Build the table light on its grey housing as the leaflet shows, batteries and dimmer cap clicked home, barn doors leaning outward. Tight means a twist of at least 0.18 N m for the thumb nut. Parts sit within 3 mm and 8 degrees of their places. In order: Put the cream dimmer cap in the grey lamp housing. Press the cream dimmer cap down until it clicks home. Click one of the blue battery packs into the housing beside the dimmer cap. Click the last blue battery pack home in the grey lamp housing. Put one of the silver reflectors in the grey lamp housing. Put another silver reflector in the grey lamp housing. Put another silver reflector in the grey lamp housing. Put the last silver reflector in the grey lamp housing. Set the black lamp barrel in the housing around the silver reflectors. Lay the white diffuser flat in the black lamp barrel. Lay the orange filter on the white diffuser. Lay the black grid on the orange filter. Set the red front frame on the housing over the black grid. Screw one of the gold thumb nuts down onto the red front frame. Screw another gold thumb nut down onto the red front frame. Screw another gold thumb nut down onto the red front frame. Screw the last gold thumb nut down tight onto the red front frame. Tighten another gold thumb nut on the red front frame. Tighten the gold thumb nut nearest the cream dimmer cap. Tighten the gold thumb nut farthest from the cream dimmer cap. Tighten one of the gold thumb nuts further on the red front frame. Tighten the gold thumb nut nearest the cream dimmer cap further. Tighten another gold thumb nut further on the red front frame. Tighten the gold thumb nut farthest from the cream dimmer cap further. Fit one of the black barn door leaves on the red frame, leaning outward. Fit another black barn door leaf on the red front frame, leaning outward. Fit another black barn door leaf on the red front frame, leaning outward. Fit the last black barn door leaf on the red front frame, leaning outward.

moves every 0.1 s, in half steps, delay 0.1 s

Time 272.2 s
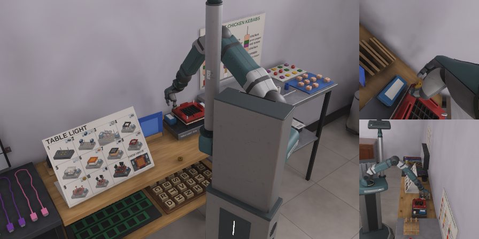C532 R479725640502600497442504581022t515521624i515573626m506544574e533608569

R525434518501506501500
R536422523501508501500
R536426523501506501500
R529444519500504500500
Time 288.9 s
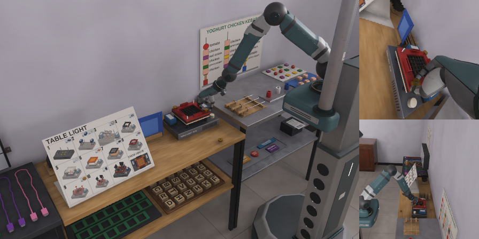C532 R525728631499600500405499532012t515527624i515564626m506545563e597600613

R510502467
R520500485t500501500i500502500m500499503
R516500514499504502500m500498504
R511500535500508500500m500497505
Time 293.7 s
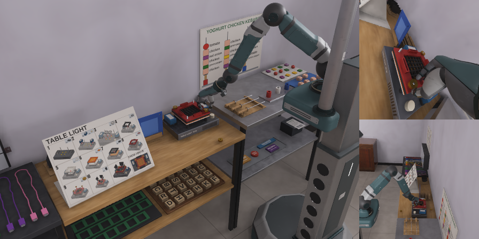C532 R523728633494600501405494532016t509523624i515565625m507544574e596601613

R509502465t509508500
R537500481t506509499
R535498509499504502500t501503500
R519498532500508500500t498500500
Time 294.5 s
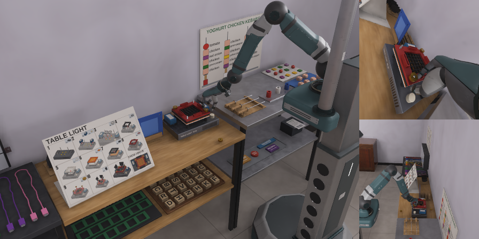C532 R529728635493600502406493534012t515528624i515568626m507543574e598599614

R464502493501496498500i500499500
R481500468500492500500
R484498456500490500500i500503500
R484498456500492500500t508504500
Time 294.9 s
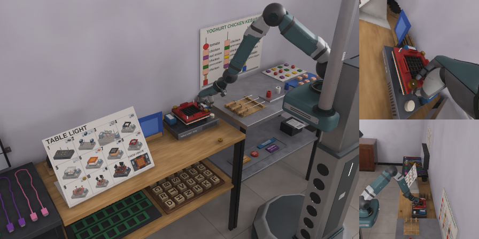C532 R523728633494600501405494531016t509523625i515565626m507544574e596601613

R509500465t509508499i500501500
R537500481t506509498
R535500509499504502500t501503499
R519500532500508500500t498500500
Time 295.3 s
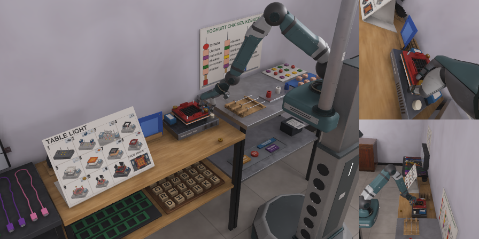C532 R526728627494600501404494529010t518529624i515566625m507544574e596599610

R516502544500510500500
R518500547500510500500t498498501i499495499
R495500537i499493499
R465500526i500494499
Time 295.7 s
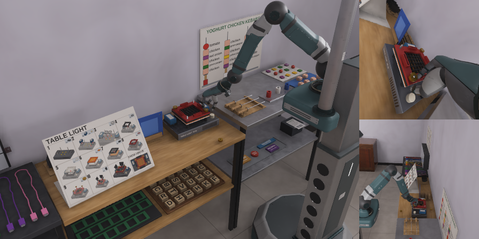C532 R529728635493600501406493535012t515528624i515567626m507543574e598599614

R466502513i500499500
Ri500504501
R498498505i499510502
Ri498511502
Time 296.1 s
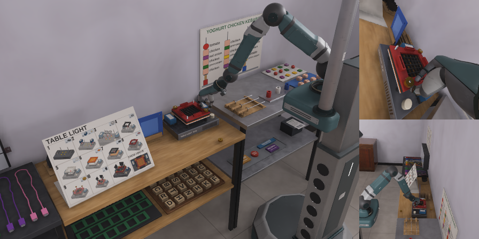C532 R524728637494600502406494535008t515527625i517558624m507543574e596601615

Ri498513502
R496498500i497514503
R492498483500496500500i497516503
R488500467500492500500i497515502
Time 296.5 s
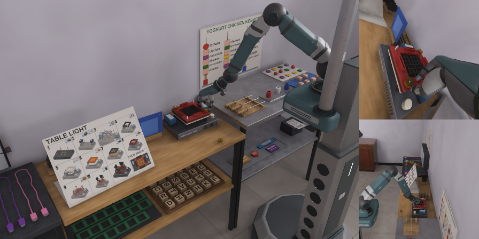C532 R524728636494600502406493534011t514527625i515564625m507544574e596601615

R483500455500490500500t503501500i500502500
R482498455500492500500t508504499i501495499
R506500466t511509499i501493499
R531502485t508512498
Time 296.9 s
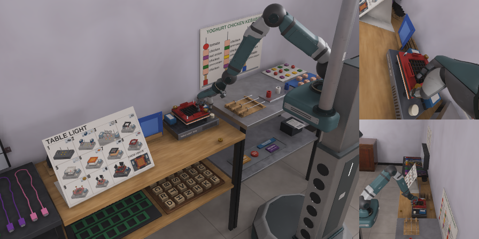C532 R521728628494600501404494529019t514522625i515570626m507543574e595601611

R535500511500504500500t502504500
R521498531500508500500t498500500
R514500537500508500500i500498500
R513502536500508500500
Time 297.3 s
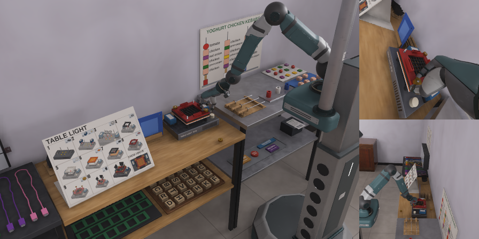C532 R527728632494600502406493532013t516529624i515570626m507543574e597599613

R493500530i500495499
R470500518
R470500493500496500500i500499500
R483500473500494500500
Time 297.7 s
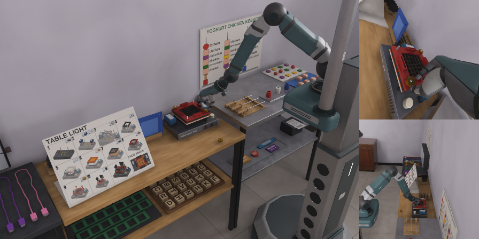C532 R523728635494600501406494533014t512525624i515565625m507543574e596601614

R486498463500492500500t503503500i500501500
R486500461500492500500t507504500
R505500467t509508500
R527500483t508511499
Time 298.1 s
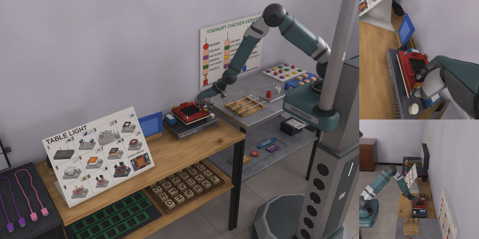C532 R522728629494600501404494529017t513523625i515566625m507543574e595601612

R529498508500504500500t502504500
R518500528500506500500t499500500
R514500537500508500500i500499500
R514502539500508500500t498498500
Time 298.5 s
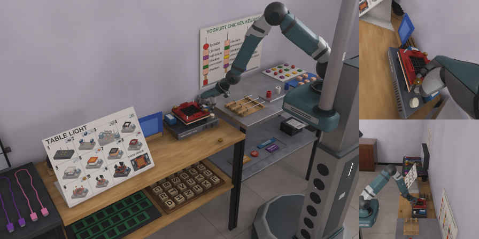C532 R526728631494600502405493531012t517529624i515570626m507544574e597599612

R493500532i500495499
R470500518i500496500
R471500492500496500500i500499500
R484500471500494500500
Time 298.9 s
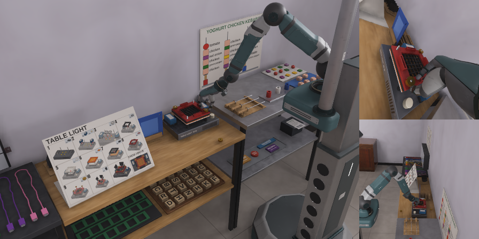C532 R523728635494600502406494533015t511524625i515565625m507543574e596601614

R486498463500492500500t504504500i500501500
R486498463500492500500t507506500
R507500470t509509499
R527500483t508512498
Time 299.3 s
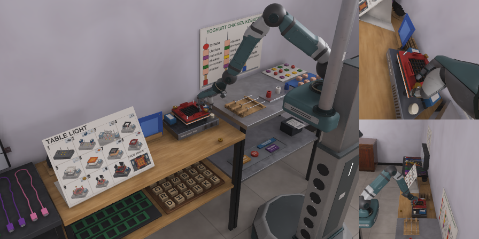C532 R523728628494600501404494529014t515526625i515566625m507543574e595600611

R530500507499504502500t502504499
R518498528500506500500t499499500
R512500538500508500500t497497501
R513500541500508500500
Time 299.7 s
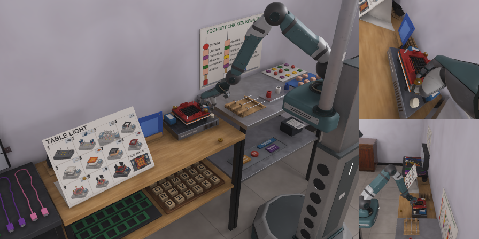C532 R526728632494600502405494532012t516529624i516569626m507543574e597599613

R494500533500506500500i499496499
R470500518500502500500
R470500493500496500500i500499500
R483500473500494500500
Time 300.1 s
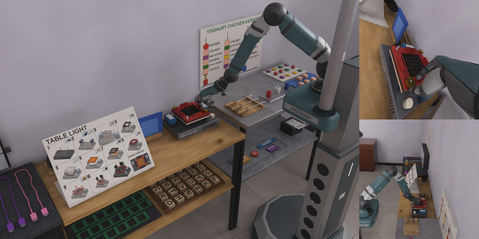C532 R524728636494600502406494534014t514525625i515565625m507543574e596600615

R487498464500492500500t503504499
R488500462500492500500t508505499
R505500467t512508500
R527498479t512512499
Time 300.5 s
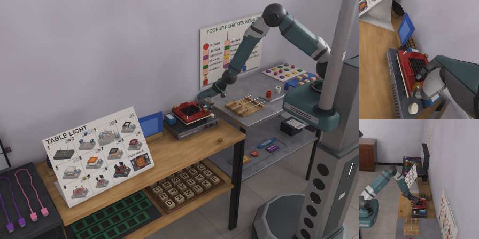C532 R522728629494600501404494529018t512522625i515566626m507543574e595601612

R528498506499504502500t504506499
R518500530500508500500t499500500
R514502539500508500500t497498501
R514502539501508498500
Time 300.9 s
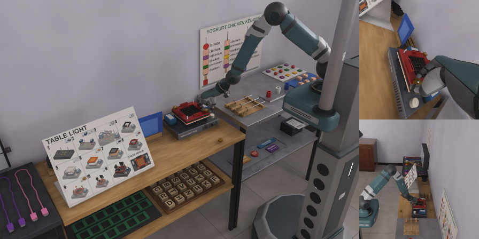C532 R526728631493600501405493531011t517530624i515569626m507543574e597599612

R493498530t498499500i500496499
R470498518i500496499
R470500493500496500500i500499500
R483500473500494500500
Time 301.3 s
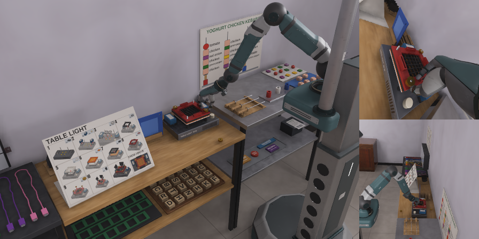C532 R524728636494600502406494534013t513526625i515565625m507543574e596600614

R486498461499492502500t504503500i500501500
R486500461499492502500t508505500
R505500467t510509499
R529500484t507511498
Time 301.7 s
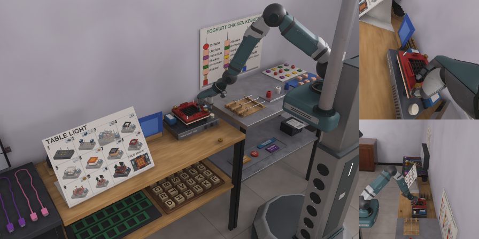C532 R522728629494600501404494529016t514523625i515566625m507543574e595601612

R529500508500504500500t501504499
R518500530500506500500t498499500
R513500536500508500500
R514500537500508500500
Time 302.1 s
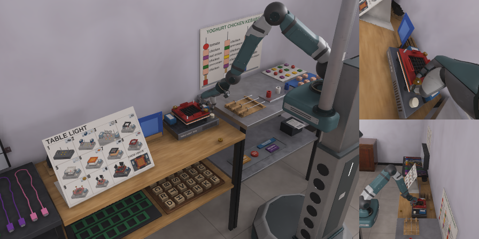C532 R526728631494600502405493531012t517529624i515570626m507543574e597599612

R493500530i500495499
R470500518
R470500493500496500500i500499500
R483500473500494500500
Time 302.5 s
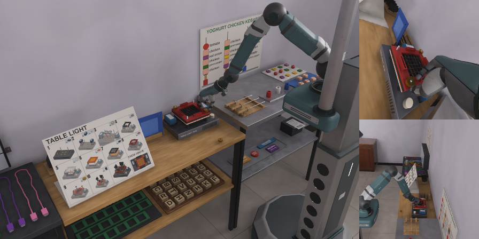C532 R524728636494600502406494534014t514525624i515565625m507543574e596600614

R486498463500492500500t503504500
R482498462500492500500t506506500
R490494472t509509500
R502492486t506511499
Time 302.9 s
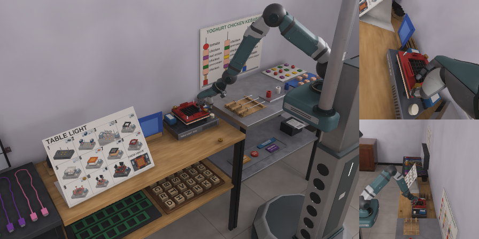C532 R521728629494600501404494529017t514522625i515566625m507543574e595601612

R507494494t502505499
Rt499500500
Rt498498500
hold
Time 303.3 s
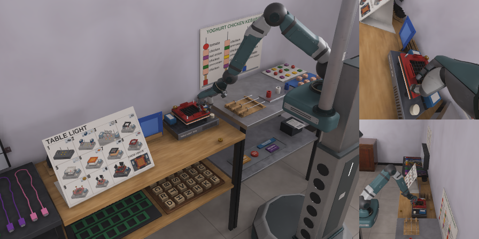C532 R522727628494600501404494529010t517530624i515566625m507543574e596600611

Rt499498500i500501500
Rt499492500i500507500
hold
hold
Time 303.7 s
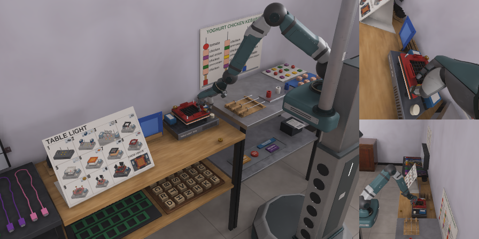C532 R522727628494600501404494529019t515523624i515571625m507543574e596600610

hold
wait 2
R500496500
R499488502
R487474510503498499500
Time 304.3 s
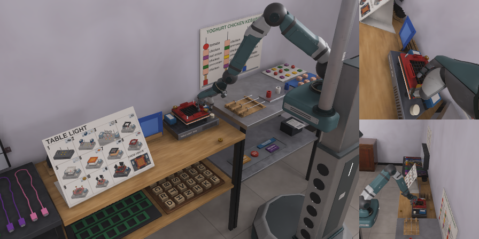C532 R522726628494600501404494529022t515521624i515573625m507543574e596599610

R470460524505496498500
R444456543506496496500
R423462562509496495500
R409476578511494494500
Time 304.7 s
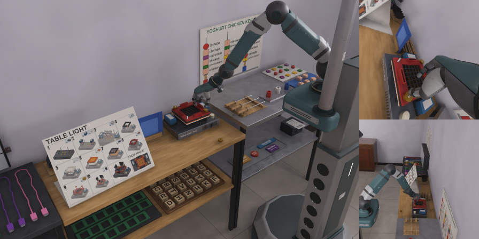C532 R516720633495600504404494526022t515521624i515573625m507543574e597598611

R408490586511492494500
R410510585511494494500
R419532580511494496500
R432562571508494497500
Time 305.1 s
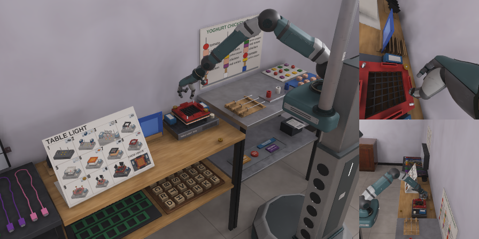C532 R497717650500599511402498521022t515521624i515573625m507543574e590610618

R445588561508496497500
R458602547507496499500
R470606535
R481590522504498502500
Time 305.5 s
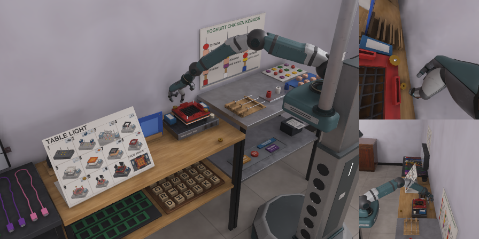C532 R485733662503599516402500518022t515521624i515573625m507543574e582635624

R493560512
R498532504
R500514500
R500506500500500500500
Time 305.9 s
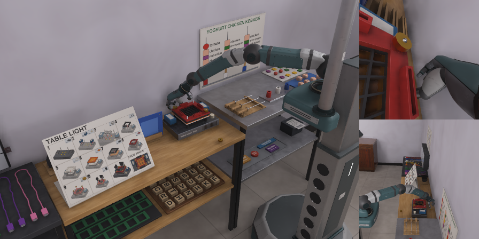C532 R482747666503598518401500517022t515521624i515573625m507543574e580650626

hold
hold
R501496498
R500484500
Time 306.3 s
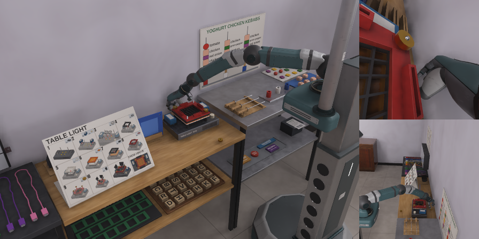C532 R482748666503598518401500517022t515521624i515573625m507543574e580651625

R500470500
R500462500
R500464500
R500476500
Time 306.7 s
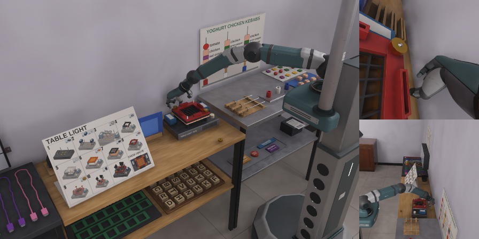C532 R482741665502598518401499517022t515521624i515573625m507543574e581645625

R502490501
hold
hold
R500500500
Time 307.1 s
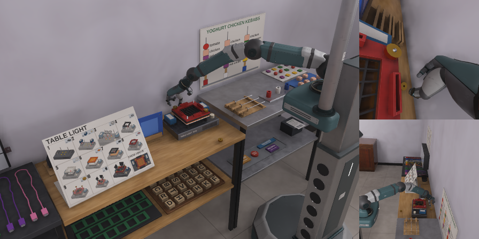C532 R482739666503598518401500517022t515521624i515573625m507543574e581644625

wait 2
R500508500
R502520501
R504538500
R504548502
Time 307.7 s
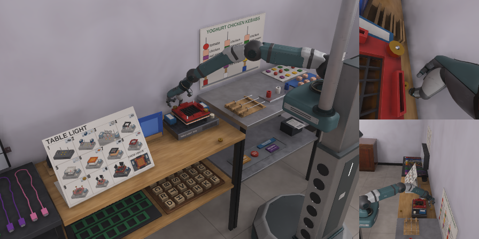C532 R482743666503598517401500517022t515521624i515573625m507543574e580647625

R502552501
R500546500
R500534500
R500520500
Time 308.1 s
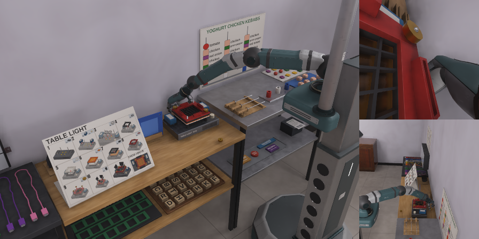C532 R483753666503598517401500517022t515521624i515573625m507543574e580655626

hold
R500502500
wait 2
Rt500506500i499495500
hold
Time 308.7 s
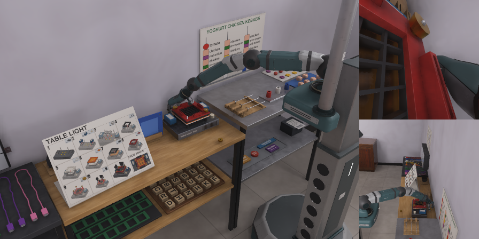C532 R483754666503598518401500517022t515521624i515573625m507543574e580657626

Ri500495500
Rt500504500i500495500
Rt500504500i500495500
Rt500504500i500495500
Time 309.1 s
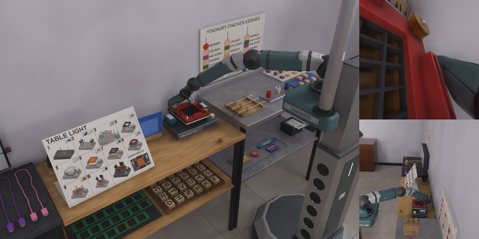C532 R483754666503598518401500517012t515527624i515566626m507543574e580657626

Rt500501499i500497499
Rt500506498i501493498m500500499
Rt501511497i502489497m500500497
Rt501513497i502488497
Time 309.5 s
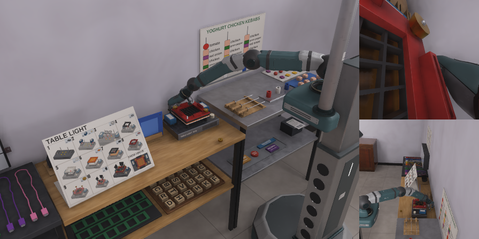C532 R483754666503598518401500517011t515528624i515564625m507543574e580657626

Rt501513497m500500497
Ri502488496m500500497
Rm500500497
R502492501m500500497
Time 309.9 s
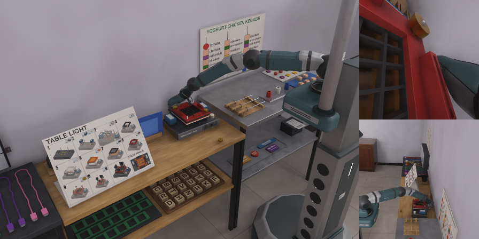C532 R483754666503598518401500517009t515529624i516563625m507544570e580657626

R503482499
R508460497m500500497
R518438493
R531416489m500500497
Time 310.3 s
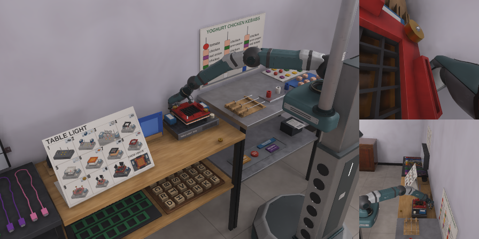C532 R484749665503598518401500517009t515529624i516563625m507544566e580646626

R542402484
R549394482
R554396482498502499500m500501498
R561410481
